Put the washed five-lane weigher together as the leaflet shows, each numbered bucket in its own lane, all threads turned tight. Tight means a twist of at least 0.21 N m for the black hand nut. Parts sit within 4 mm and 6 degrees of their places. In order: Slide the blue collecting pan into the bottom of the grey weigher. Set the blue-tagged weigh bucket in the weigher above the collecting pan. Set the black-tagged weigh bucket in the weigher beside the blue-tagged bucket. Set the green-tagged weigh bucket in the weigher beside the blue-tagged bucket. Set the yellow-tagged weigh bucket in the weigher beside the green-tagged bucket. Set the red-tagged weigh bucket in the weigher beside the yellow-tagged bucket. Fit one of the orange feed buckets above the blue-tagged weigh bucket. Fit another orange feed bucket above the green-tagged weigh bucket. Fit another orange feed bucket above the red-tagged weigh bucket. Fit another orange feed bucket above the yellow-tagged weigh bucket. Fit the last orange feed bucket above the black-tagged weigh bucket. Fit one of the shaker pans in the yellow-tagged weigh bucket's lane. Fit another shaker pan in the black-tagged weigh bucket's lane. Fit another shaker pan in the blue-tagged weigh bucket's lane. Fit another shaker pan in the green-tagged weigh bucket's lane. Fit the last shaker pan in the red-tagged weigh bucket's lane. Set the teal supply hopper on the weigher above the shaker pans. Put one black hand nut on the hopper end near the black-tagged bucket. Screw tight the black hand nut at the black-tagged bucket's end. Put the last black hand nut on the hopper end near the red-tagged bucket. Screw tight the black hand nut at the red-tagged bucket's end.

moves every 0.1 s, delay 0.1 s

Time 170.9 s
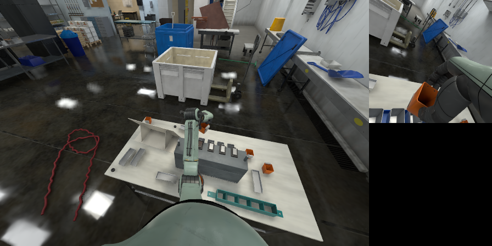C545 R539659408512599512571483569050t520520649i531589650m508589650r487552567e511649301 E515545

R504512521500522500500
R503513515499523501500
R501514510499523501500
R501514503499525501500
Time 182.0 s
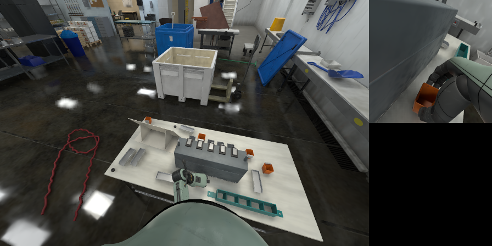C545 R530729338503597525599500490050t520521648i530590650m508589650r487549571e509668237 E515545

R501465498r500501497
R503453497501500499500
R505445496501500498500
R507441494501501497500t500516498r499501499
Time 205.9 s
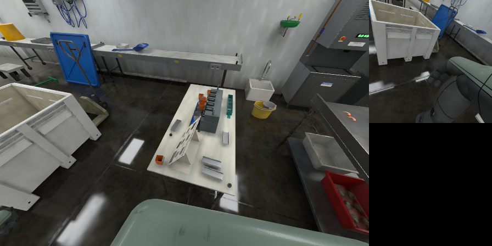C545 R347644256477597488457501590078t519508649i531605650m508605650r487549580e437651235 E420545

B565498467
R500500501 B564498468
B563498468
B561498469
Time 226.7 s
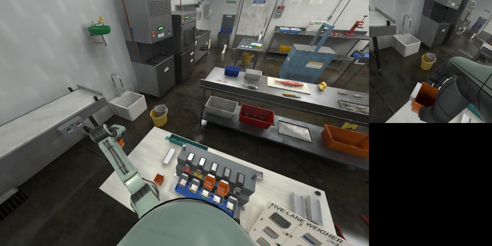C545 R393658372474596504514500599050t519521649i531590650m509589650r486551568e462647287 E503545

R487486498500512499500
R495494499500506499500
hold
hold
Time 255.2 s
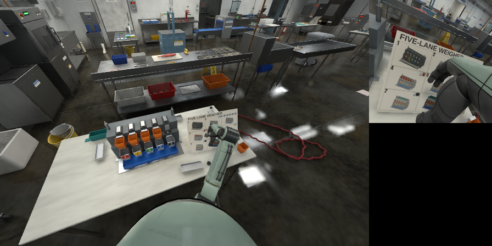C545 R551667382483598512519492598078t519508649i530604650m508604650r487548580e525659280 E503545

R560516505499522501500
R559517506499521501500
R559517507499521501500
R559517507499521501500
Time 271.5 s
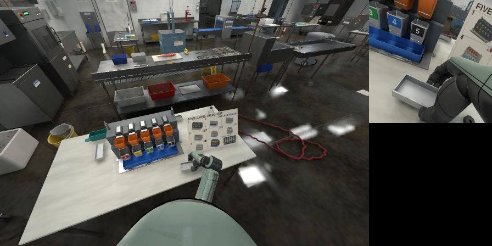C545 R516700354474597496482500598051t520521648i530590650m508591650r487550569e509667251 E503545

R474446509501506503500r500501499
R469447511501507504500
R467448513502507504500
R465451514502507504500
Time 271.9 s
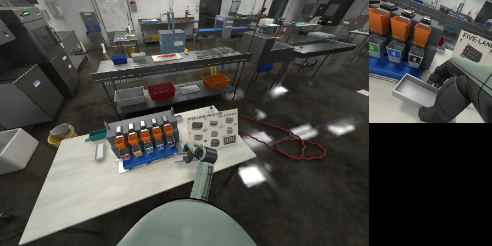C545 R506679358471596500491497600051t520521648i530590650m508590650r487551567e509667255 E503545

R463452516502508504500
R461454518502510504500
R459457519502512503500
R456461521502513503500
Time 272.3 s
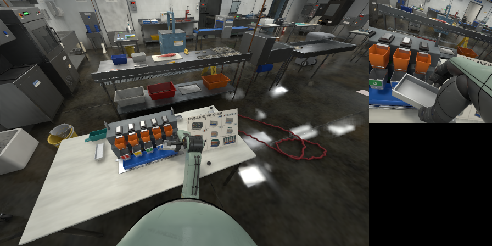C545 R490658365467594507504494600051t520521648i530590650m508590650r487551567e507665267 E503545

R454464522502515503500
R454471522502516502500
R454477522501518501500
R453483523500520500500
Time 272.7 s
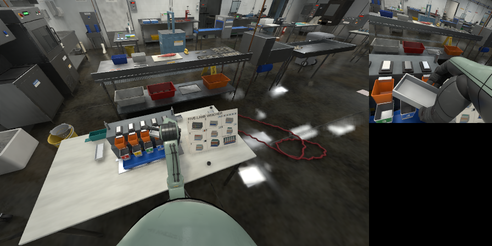C545 R470643375466593517527492596051t520521648i530590650m508590650r487551567e497660281 E503545

R450487524499522499500
R450492523498522498500
R454496520497520499500
R458499518497519499500
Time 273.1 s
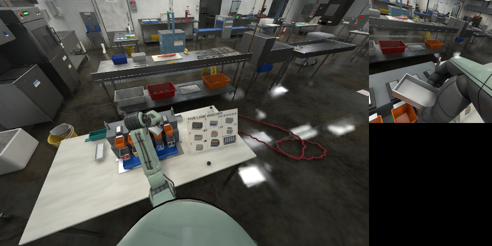C545 R449637385474593525557493582051t520521648i530590650m508590650r487551567e478650292 E503545

R463500515498518499500
R466502512498516499500
R468503511497515500500
R469503511497514500500
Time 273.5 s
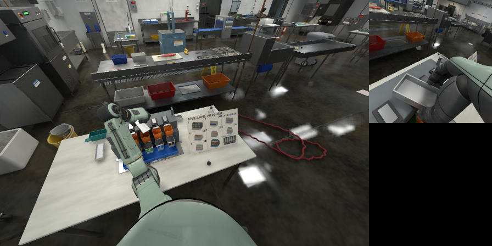C545 R432638392483595527577496563051t520521648i530590650m508590650r487551567e462638300 E503545

R472504510497513500500
R474505508497512501500
R476505508498511501500
R479506506498510501500t500518497
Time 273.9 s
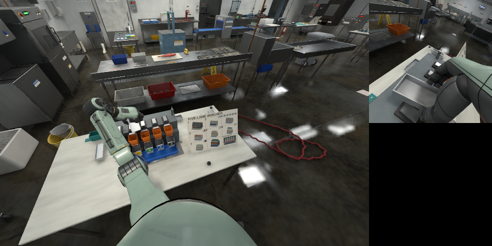C545 R419640397489596525589498546051t520521648i530590650m508590650r487551567e451624306 E503545

R483507504498509501500
R491504502
hold
hold
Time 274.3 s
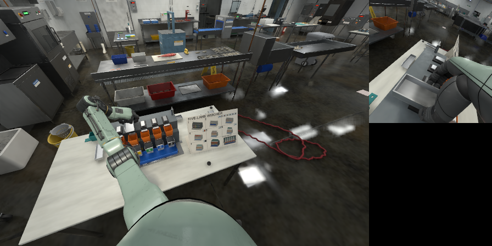C545 R412643399492597524594500534051t519521648i530590650m508590650r487551567e445614309 E503545

hold
R500500500500500500500
R499502500
R500503500500501500500
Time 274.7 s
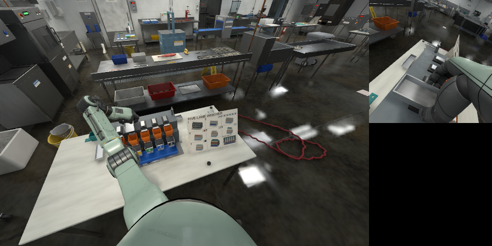C545 R412643399491597524594500535051t519521648i530590650m508590650r487551567e445614309 E503545

R500504500
R500504501
R500505500
R501505500
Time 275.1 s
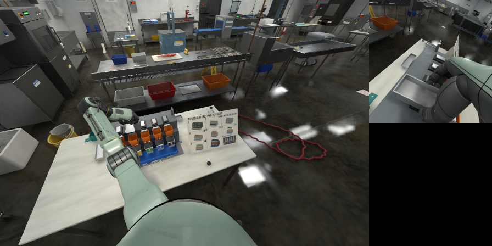C545 R412645399491597524594500534051t519521648i530590650m508590650r487551567e445614309 E503545

R501505500
R500504500
R500505499
R500505499
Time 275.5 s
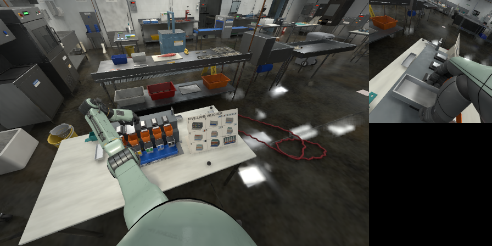C545 R412648399491597524594500534051t519521648i530590650m508590650r487551567e445615309 E503545

R500503500
hold
hold
R501500500t501513498i500493499m500493498
Rt500504500i500498500m500498500
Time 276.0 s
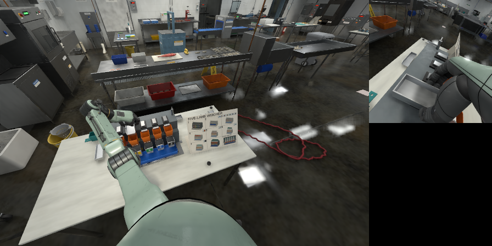C545 R412649399491597524594500534051t519520648i530590650m508590650r487551567e446615309 E503545

Rt500499500i500501500m500501500
R500500500
Ri500501500m500501500
Rt500500499i500501500m500501500
Rt500497500i500504500m500504500
Rt500496500i500505500m500505500r500499504
Rr500499506
Rt501499501m500501500r500499507
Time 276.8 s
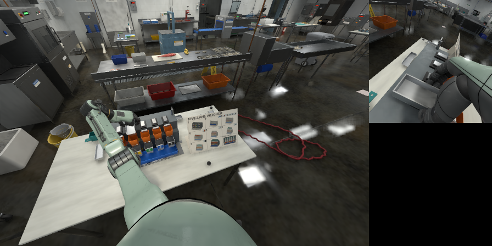C545 R412650399491597524594500534060t519516648i530595650m508595650r487551568e446615309 E503545

Rt501501500r500499507
Rr500499506
Rr500499504
Rr500499502
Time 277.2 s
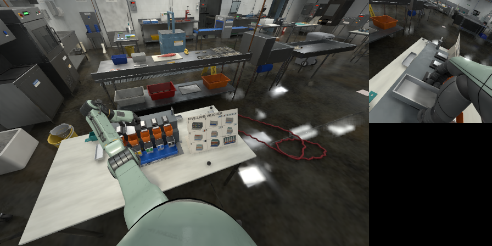C545 R412650399491597524594500534062t519516649i530597650m508597650r487549577e446615309 E503545

Ri500499499r500499501
R500498500
R500491500
R500484499500499500500
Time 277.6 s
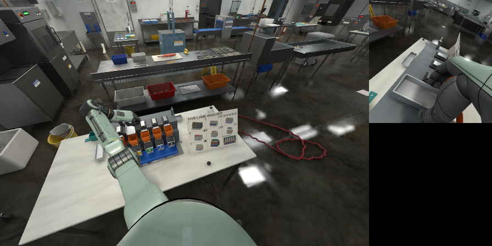C545 R412649399491597524594500534061t519516648i530596649m508596650r487548579e446615309 E503545

R499478498500495500500
R497477496500490499500t500498500i500502500m500502499
R494481492500481498500t500495500i500506500m500505499
R490487488500473497500t500492501i500509501m500508500
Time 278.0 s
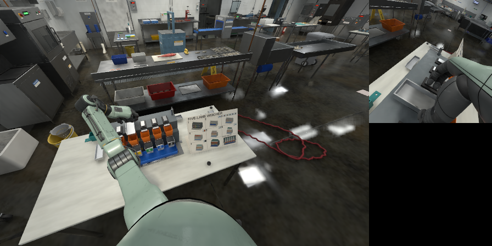C545 R411640398489597523589499545063t519515648i530597649m508597650r487548579e445615309 E503545

R488490485500469497500t500493500
R488491484500468497500
R488492483500468497500
R488493483501468497500
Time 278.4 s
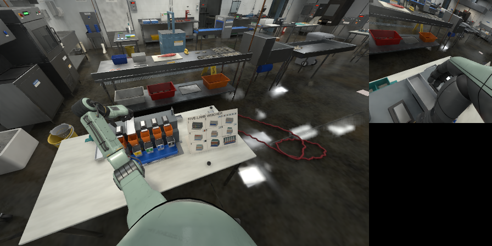C545 R405635391485597516559496581078t519508648i530605650m508604650r487548579e449626302 E503545

R487493483501467497500
R487494483501467498500
R488494483501468498500
R488495483501467498500
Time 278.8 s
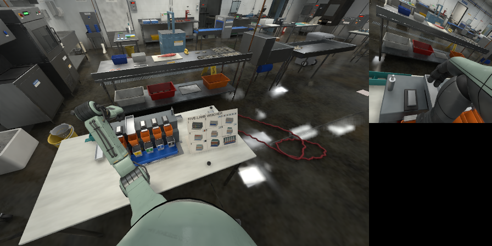C545 R400632383483598510513492599078t519508648i530605650m508605650r487548579e454634298 E503545

R487495483501467498500
R487496482500467499500
R487496483500467499500
R487496483501467499500
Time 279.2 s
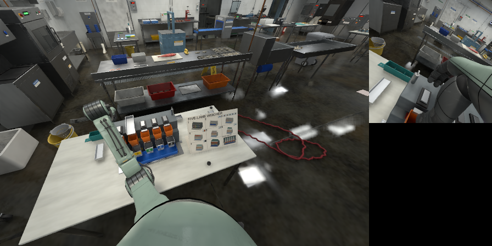C545 R394630375483599503463491592078t519508648i530605650m508605650r487548579e458637299 E503545

R487496483501468499500
R487496483500468499500
R487496483500467498500
R487497483501467498500
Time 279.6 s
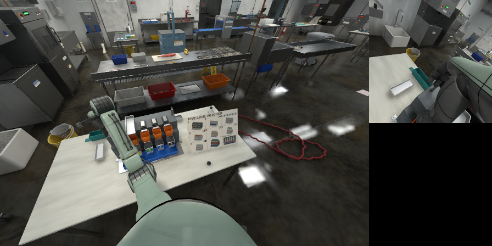C545 R388628367486599498423490563078t519508648i530605650m508605650r487548579e460635302 E503545

R486497483501467499500
R487497483501467499500
R488496485501469500500
R490497487501472500500
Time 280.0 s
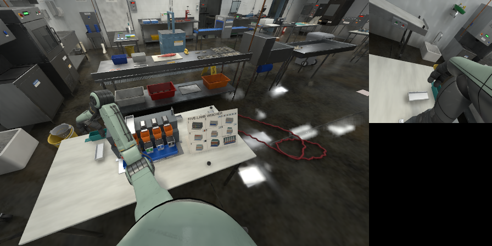C545 R382627358491599496401491512078t519508648i530605650m508605650r487548579e457627309 E503545

R494498492500483500500
R498499498499494500500
hold
hold
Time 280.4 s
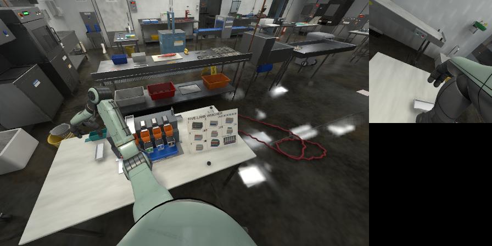C545 R380626356492600495400491495078t519508648i530605650m508605650r487548579e456624310 E503545

hold
B500500498
B501500495
B502500490
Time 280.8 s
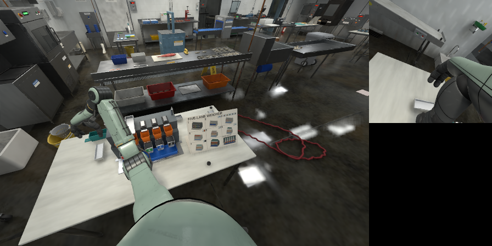C545 R380626356492600495400491496078t519508648i530605650m508605650r487548579e456624310 E503545

B503500485
B504500480
B505500476
B505500471
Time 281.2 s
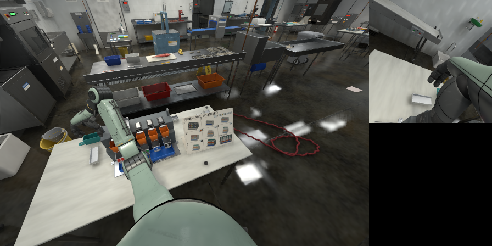C545 R380626356492600495400492496078t519508648i530605650m508605650r487548579e455624310 E503545

B506500468
B507500465
R501500501 B508500461
R501500501 B509500456
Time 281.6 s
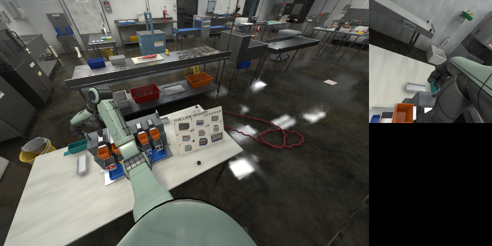C545 R380626356492600495400492496078t519508648i530605650m508605650r487548579e455624309 E503545

B510500452
B511499448
R501500500500501500500 B511499445
B511499443
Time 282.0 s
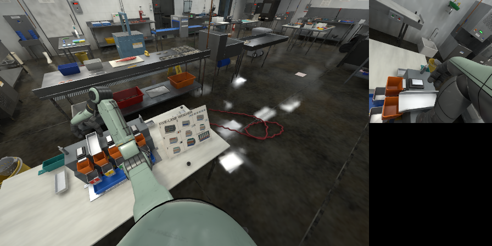C545 R381626356492600495400492497078t519508648i530605650m508605650r487548579e456624310 E503545

R501500500 B512499440
B513499437
B513499435
B514499433
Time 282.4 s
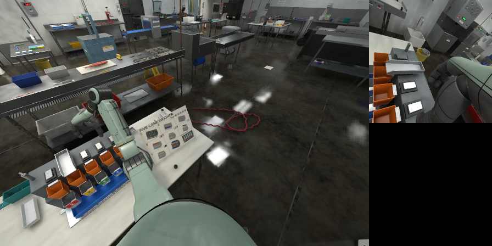C545 R381627356492600495400492497078t519508648i530605650m508605650r487548579e454624309 E503545

B514499431
B514499429
R501499500 B515499428
B515499427
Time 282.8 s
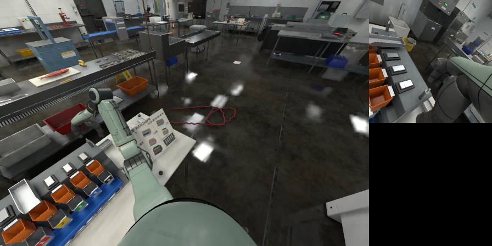C545 R381627356492600494400492497078t519508648i530605650m508605650r487548579e454624308 E503545

B515499426
B515499425
B515499425
B515499426
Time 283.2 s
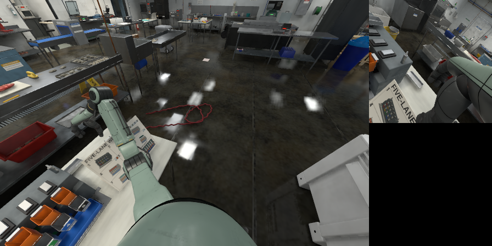C545 R381626356492600494400492497078t519508648i530605650m508605650r487548579e456624310 E503545

B515499427
R500500500 B515499426
B515499427
B514499429
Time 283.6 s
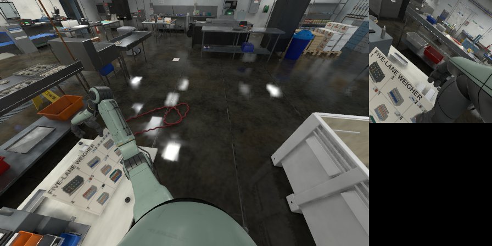C545 R381627357492600494400492497078t519508648i530605650m508605650r487548579e456624310 E503545

B514499431
B514499432
B514499434
B513499436
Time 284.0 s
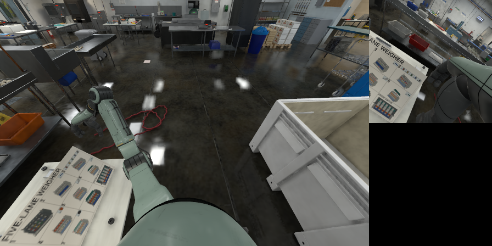C545 R381626357492600494400492497078t519508648i530605650m508605650r487548579e454624309 E503545

B512499439
B512499441
B512499445
B511499448
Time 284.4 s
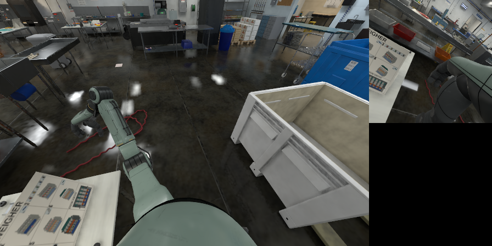C545 R381626357492599494400491497078t519508648i530605650m508605650r487548579e454624309 E503545

B510499451
R500500499 B510499455
B509499459
B508499462
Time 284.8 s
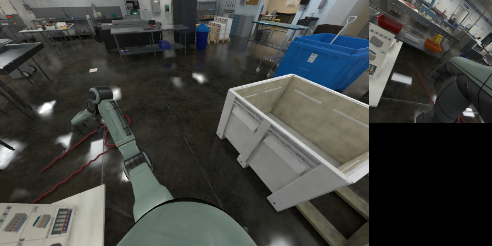C545 R381626356492599494400491497078t519508648i530605650m508605650r487548579e455624309 E503545

B507499466
R499499499 B506499470
B505499474
B505499478
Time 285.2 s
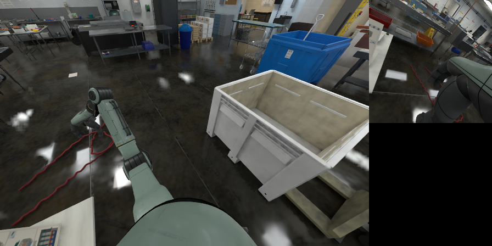C545 R380626356492599494400491497078t519508648i530605650m508605650r487548579e455624309 E503545

B504499483
R499500499500499500500 B503499487
R499500499 B502499490
B501499494
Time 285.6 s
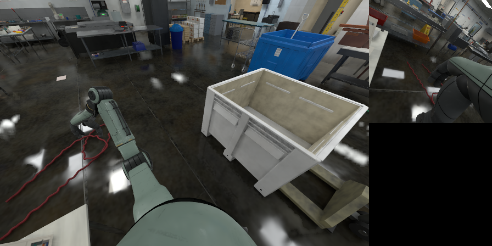C545 R380626356492599494400491496078t519508648i530605650m508605650r487548579e456624310 E503545

B501499499
B503499503
B506499506
B510499511
